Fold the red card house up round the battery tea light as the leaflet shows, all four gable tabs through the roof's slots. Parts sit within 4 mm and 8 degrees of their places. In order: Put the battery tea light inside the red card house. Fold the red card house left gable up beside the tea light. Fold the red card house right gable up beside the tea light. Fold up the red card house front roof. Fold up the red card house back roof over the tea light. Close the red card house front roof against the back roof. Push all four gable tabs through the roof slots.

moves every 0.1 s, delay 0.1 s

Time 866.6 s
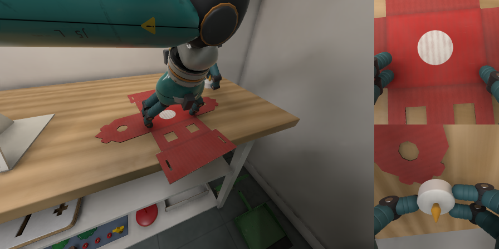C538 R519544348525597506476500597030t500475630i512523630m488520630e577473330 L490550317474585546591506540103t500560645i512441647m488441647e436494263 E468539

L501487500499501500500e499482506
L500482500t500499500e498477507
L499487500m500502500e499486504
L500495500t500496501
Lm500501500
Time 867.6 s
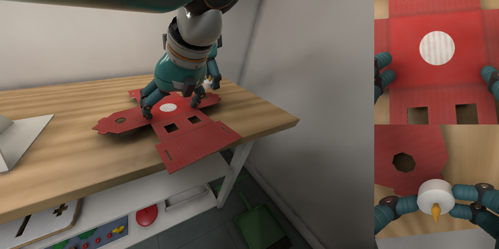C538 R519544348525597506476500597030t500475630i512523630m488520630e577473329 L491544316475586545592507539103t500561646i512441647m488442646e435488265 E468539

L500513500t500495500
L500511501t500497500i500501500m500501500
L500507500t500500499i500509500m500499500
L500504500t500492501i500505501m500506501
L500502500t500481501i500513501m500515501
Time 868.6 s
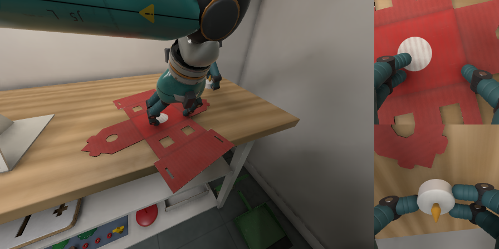C538 R519544348525597506476500597030t500475630i512523630m488520630e577473329 L491549317474586545592507539062t500538646i512463648m488455647e436490264 E468539

Lt500507500i500488500m500496500
Lt500512500i500486500m500492500
Lt500514500i500488499m500490500
Lt500515500i500491499m500488500
Lt500512499i500493499
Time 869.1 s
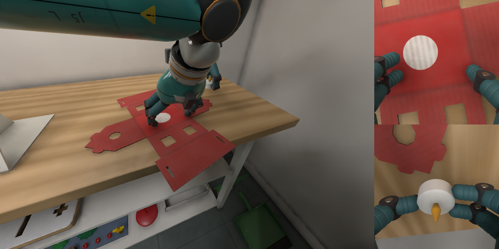C538 R519544348525597506476500597030t500475630i512523630m488520630e577473329 L491549316474586545592507539080t500546647i512448648m488450648e436490264 E468539

Lt500506500i500498500m500496500
Lt500496500i500504500m500503500
L500498500t500485500i500512501m500511501
L500494501t500475498i500519500m500519500
L499492501t500480498
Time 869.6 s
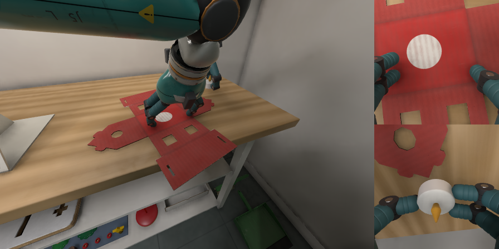C538 R519544348525597506476500597030t500475630i512523630m488520630e577473329 L491549316475586545592507539077t500545647i512451648m488450648e436490264 E468539

L499492500t500483496i500515498m500516498
L500494500t500516500i500492499m500492499
Lt500522501i500486499m500487499
hold
hold
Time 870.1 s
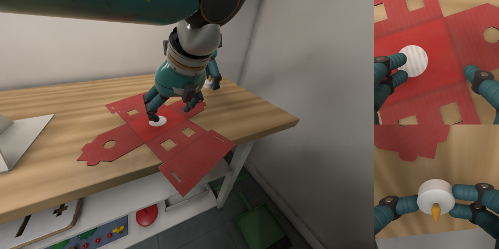C538 R519544348525597506476500597030t500475630i512523630m488520630e577473329 L491546316475586545592507539078t500548646i512453647m488453647e436488264 E468539

hold
R493499494500499500500 L496490498498498498500t500495500i500504500m500503500
R485497488500497500500 L491481494495496496500t500489493i500513492m500512491
R476496481500495500500 L482480488493494493500t500487489i500513491m500512490
R471497477500495500500 L472485482491493491500i500513485m500513485
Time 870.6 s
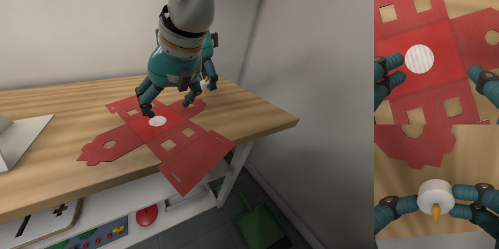C538 R513543343525597507472500596030t500475630i512523630m488520630e572474330 L487540313478590538590504544062t500541640i512462641m488462640e430486264 E468539

R469499475500494500500 L466492478491492491500i500504493m500504493
R469500475500494500500 L463497475491492491500t500498497i500503493m500504494
R469500475500494500500 L462500474491492490500i500502497
R468500475500494500500 L461500474491492489500t500499498m500502498
R469501475500494500500e467504500 L462500474491492489500t500498497
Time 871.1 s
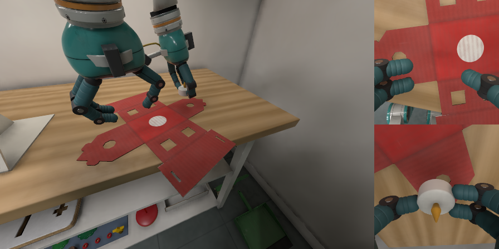C538 R498543331524597510462500592030t500475630i512523630m488520630e560478332 L469538301490597522583496555050t500536634i512468631m488468631e412488254 E468539

R470501475500495500500 L462500474492492490500t500497496
R473504478500495500500 L464501475493493491500t500498500i500501500m500501500
R477508481500496500500 L466502477493494491500t500498502i500503499m500503499
R484511487499498500500 L474503482495495494500t500499500i500500501m500501500
R489512492 L483504488497497497500t500498499i500501500m500502500
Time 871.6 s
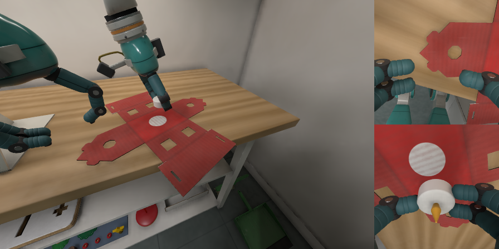C538 R483546318523596512454500589030t500475630i512523630m488520630e542482330 L449538287506599508573490568045t500533632i512470630m488470630e390491232 E468539

R494510495500499500500 L491504494t500500497i500499500m500499500
R496507496 L495502497i500499500
L497501498500500500500
Lm500499500
hold
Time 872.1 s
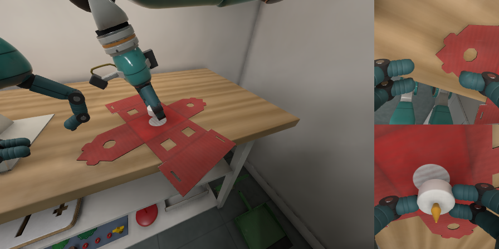C538 R481549317523596512453500588030t500475630i512523630m488520630e539484329 L446539284508599507572490568046t500532629i512469631m488469630e388491228 E468539

hold
R500507497
R499512494
R499512495
R500508498
hold
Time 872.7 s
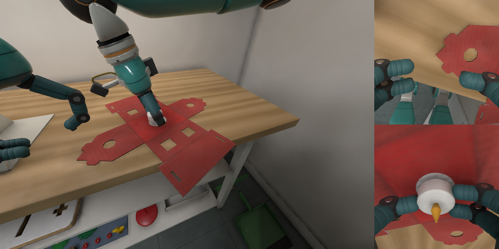C538 R481552315523596512453500588030t500475630i512523630m488520630e539486328 L446539284507599507572490568046t500532629i512469631m488469630e388491228 E468539

R500501500
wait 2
R501500501
R502501501
R502502501
R502502501
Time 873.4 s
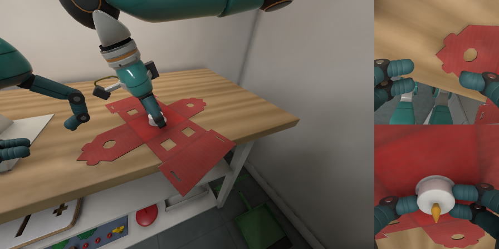C538 R481554315523596512453500588030t500475630i512523630m488520630e539487328 L446539284507599507572490568046t500532629i512469631m488469630e388491228 E468539

R501502501
R500502500
R500502500
R500500500i500493498m500497499
hold
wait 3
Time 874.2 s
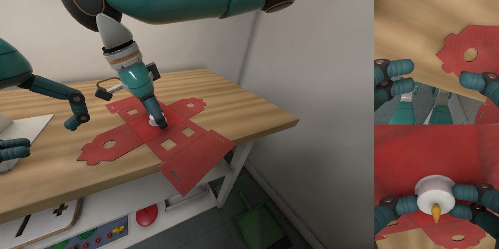C538 R482554315523597512453500588030t500475629i512523630m488520630e540487328 L446539284507599507572490568046t500532629i512469631m488469630e388491228 E468539

hold
Rt500503499i500496498m500498499 L503505502
Rt500501500i500499500m500499500 L506510503
Rt500499500i500501500m500501500 L509516505
Rt500497500i500503500m500503500 L510519506500499500500
R501497502t500496500i500504500m500504500 L511521506
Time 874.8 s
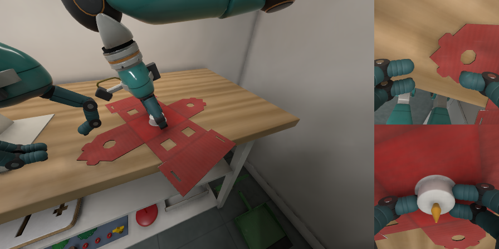C538 R482554315523596512453500588032t500473630i512524630m488521630e540487328 L449545286507599507572490568046t500532629i512469631m488469630e390493230 E468539

R503493503500500501500t500494500i500507500m500509500 L511519506
R505491504498498503500t500491505i500514511m500516509 L507513504
R506493505496496506500t500488511i500514513m500514511 L503505502
R506496506493495510500t500490511m500509509
R506499505491493513500m500506505
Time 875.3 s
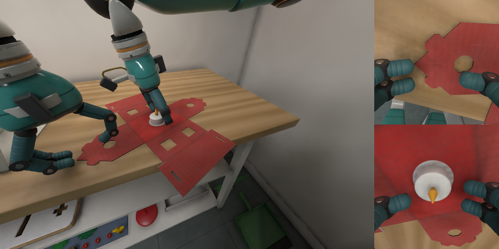C538 R484551317516598509449501586060t500461637i512539641m488537639e545485329 L453551288507599507572490569046t500532629i512469631m488469630e394498232 E468539

R506501505491492513500t500496503 L500500500
R506501505491492513500t500500501
R506501505490492514500
R506501506490492515500t500502499
R506501506490491514500t500501499
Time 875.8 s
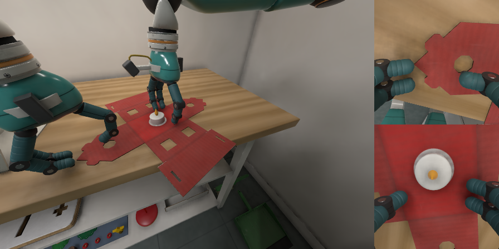C538 R486551319491599491437501578067t500457642i512541643m488541643e564486330 L453551288507599507572490569046t500532629i512469631m488469630e394498232 E468539

R506502505490491514500
R506503505490492514500
R506503505490493513500
R505504505491494511500
R504504504493494509500m500501501
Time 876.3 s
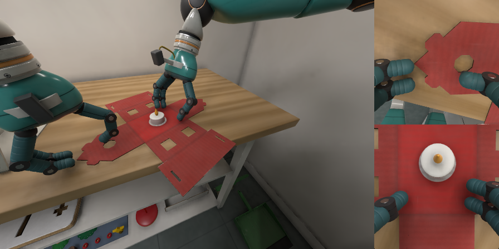C538 R488551322468590471426496567065t500458641i512541643m488540642e579487326 L453551288507599507572490569046t500532629i512469631m488469630e394498232 E468539

R504504503495496506500
R503504502496498504500m500502501
Rm500503501
Rt500499501
hold
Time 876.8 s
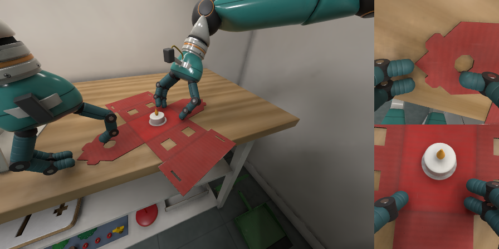C538 R489551323461584463423493564065t500459642i512541643m488540643e583489324 L453551288507599507572490569046t500532629i512469631m488469630e394498232 E468539

Rm500503501
R501504500500499499500m500503501
Rt500498500m500503501
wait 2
Rm500504501 L500501501
L499504502
L499506502
Rt500498501 L499506502
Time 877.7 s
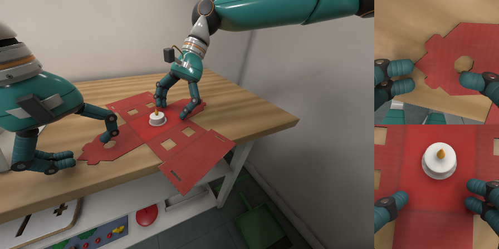C538 R489551323461585463423492563065t500458641i512541643m488540643e583489324 L453552289507599507572490569046t500532629i512469631m488469630e394498233 E468539

Rm500504500 L499505502
L499505502
Rt500497500 L499505502500501499500
hold
L500502501500500500500
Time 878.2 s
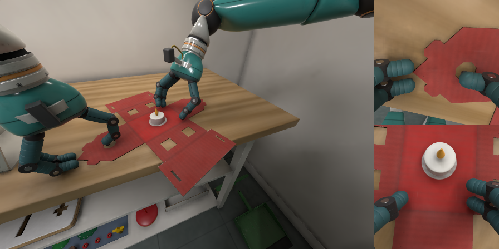C538 R489551323462585463423493563067t500458642i512541643m488543643e583489324 L452554289508599507572489568046t500532629i512469629m488470630e395499232 E468539

R501505500m500501500 L500501501
Rm500499500 L500500501i500499502m500499502
hold
hold
Rm500499500
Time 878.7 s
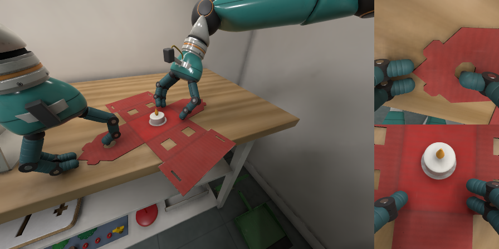C538 R489551323462584463423493563067t500458641i512541643m488543643e583489324 L452554289507599507572490568046t500532629i512469630m488469631e395499233 E468539

hold
R502505499500500499500m500498500
Rt500498501
hold
Rm500497500 L500501503
L500501504
L500501504i500500501
R501505499 L500502503m500499500
Rm500497501 L501502503
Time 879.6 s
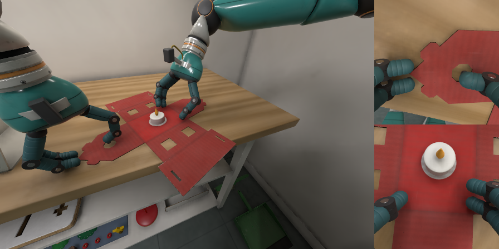C538 R489551323462584463423493563067t500458642i512541643m488542642e583489324 L452554291507599507572490568046t500532629i512469631m488469631e395499233 E468539

hold
L502502502
Rm500497500 L502502502
L502502502
L502502502m500501500
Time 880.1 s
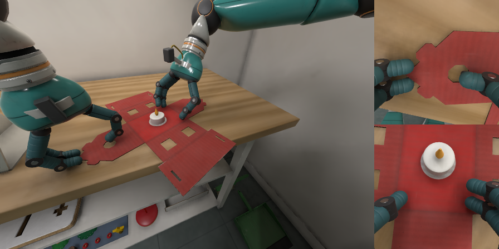C538 R489551323461585463423493563067t500457642i512541643m488541643e583489324 L453554291507599507572490568047t500532629i512469631m488468631e396499234 E468539

L502502502
Rm500498500 L502502503m500502500
L500501500
Lm500503500
Lm500503500
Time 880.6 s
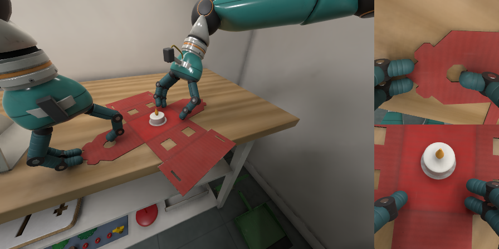C538 R489551323462585463423493563066t500457642i512541643m488540643e582489324 L453554292507599507572490568047t500532629i512470631m488468631e396499235 E468539

Rt500499500 Lm500503500
Li500499500
Rm500499500 Lm500503500
L501500501
L501498501
L501493502i500499500m500503499
L501488502t500500501i500499500m500504499
L502489502
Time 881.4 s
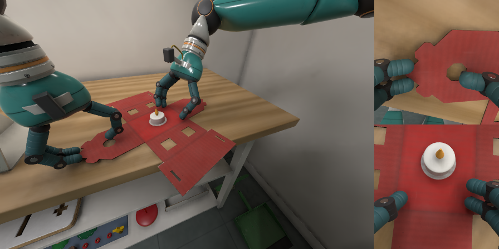C538 R489551323462585463423493563066t500458642i512541643m488540643e583489324 L453552292508599507572490568047t500532629i512469631m488468631e396498235 E468539

L501494501
L501498501500501500500i500501500
Lm500504499
hold
Rm500499500 L501497502
